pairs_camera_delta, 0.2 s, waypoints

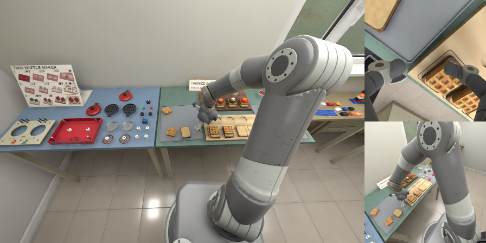R 141 32 862, 2 60 80, 71 -57 41, 56, tips 0 -41 164, 30 125 157, 0 39 167, -30 125 157. Base. Camera 779, 0 -61 -79

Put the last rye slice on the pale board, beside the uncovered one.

position x=-53 y=+1 z=+1 rotation rx=+0.3 ry=+9.1 rz=+12.6 grip=+1 thumb thumb_x=+0 thumb_y=-1 thumb_z=+0 index index_x=+0 index_y=-1 index_z=+1 middle middle_x=+0 middle_y=-1 middle_z=+1 ring ring_x=+0 ring_y=+0 ring_z=+0 | base forward=+0 left=+0 turn_left=+0.0
